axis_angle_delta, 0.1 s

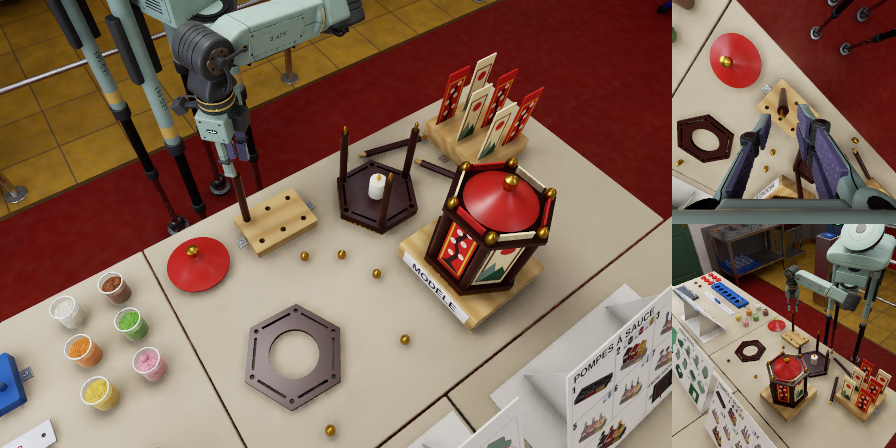R 528 -272 228, 0 1 -100, -39 92 1, 33. Base. Camera 1018 -648 902, -30 46 -84, 82 57 2

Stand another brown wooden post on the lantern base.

position: -0.1 -0.2 -3.0; rotation: -0.97 0.23 0.02 0.4
